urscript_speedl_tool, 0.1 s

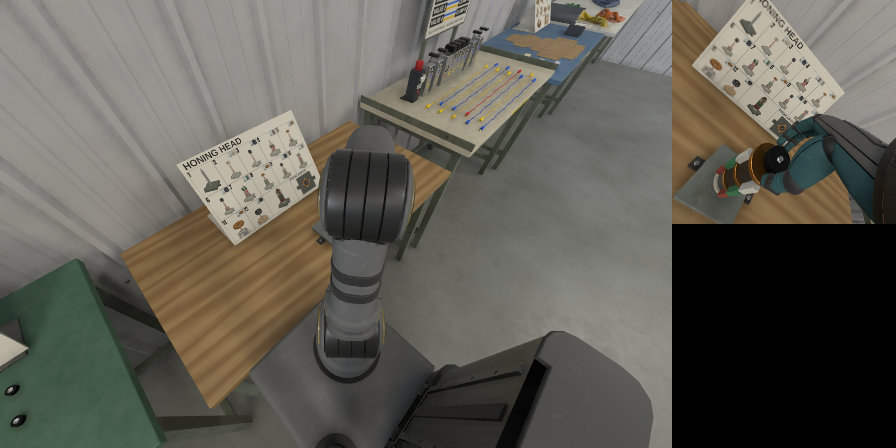R -4 515 526, 1 100 0, -64 1 77, 42, tips 13 12 104, 20 66 105, 6 67 105. Base. Camera 721, 0 79 61, 100 0 0

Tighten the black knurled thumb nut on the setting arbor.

speedl(in_tool([0.001, 0.004, 0.000, 0.00, 0.01, -2.11]), a=5)
rq_move(122)
set_thumb([0.000, 0.000, 0.000])
set_index([0.000, 0.000, 0.000])
set_middle([0.000, 0.000, 0.000])
set_base([0.000, 0.000, 0.00])
